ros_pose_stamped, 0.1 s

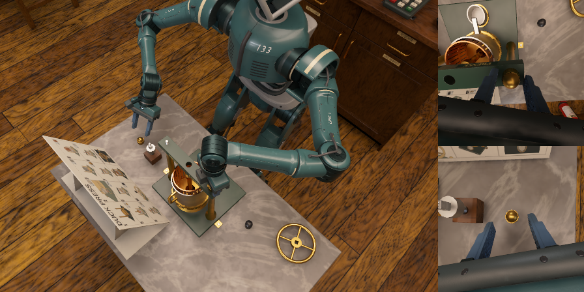R 467 -205 59, 47 11 -87, 24 -97 0, 55. L 494 228 272, 0 0 -100, 31 95 0, 42. Base. Camera 782 502 1178, -38 -34 -86, -72 70 4
right_pose: {position: {x: 0.4673, y: -0.2053, z: 0.0591}, orientation: {x: -0.961, y: -0.115, z: -0.250, w: 0.029}}
right_gripper: {position: 0.0549}
left_pose: {position: {x: 0.4945, y: 0.2282, z: 0.2722}, orientation: {x: -0.155, y: -0.988, z: 0.000, w: 0.002}}
left_gripper: {position: 0.0424}
base: {forward: 0.0000, left: 0.0000, turn_left: 0.000}

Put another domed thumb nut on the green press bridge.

left_pose: {position: {x: 0.4947, y: 0.2289, z: 0.2894}, orientation: {x: -0.147, y: -0.989, z: -0.002, w: 0.000}}
base: {forward: -0.0001, left: 0.0000, turn_left: 0.000}
